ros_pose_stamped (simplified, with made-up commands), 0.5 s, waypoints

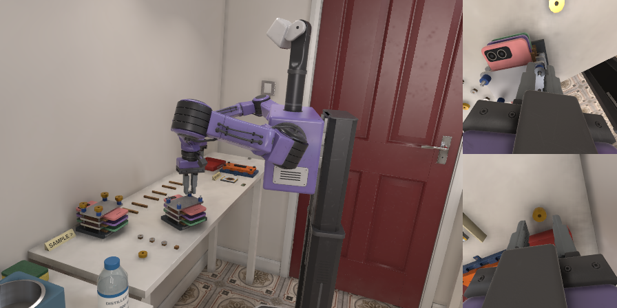R 486 -438 54, 0 0 -100, 88 -48 0, 40. L 396 61 97, 0 0 -100, -86 -51 0, 17. Base. Camera 123 1192 566, 11 -96 -27, -99 -13 6
right_pose: {position: {x: 0.4855, y: -0.4382, z: 0.0540}, orientation: {x: 0.861, y: 0.509, z: 0.001, w: 0.002}}
right_gripper: {position: 0.0396}
left_pose: {position: {x: 0.3959, y: 0.0611, z: 0.0966}, orientation: {x: 0.870, y: -0.493, z: 0.000, w: 0.000}}
left_gripper: {position: 0.0174}
base: {forward: 0.0000, left: 0.0000, turn_left: 0.000}

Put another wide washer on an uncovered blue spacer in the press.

right_pose: {position: {x: 0.4853, y: -0.4380, z: 0.0540}, orientation: {x: 0.861, y: 0.509, z: 0.001, w: 0.002}}
left_pose: {position: {x: 0.3953, y: 0.0614, z: 0.1023}, orientation: {x: 0.870, y: -0.492, z: 0.001, w: 0.000}}
left_gripper: {position: 0.0274}
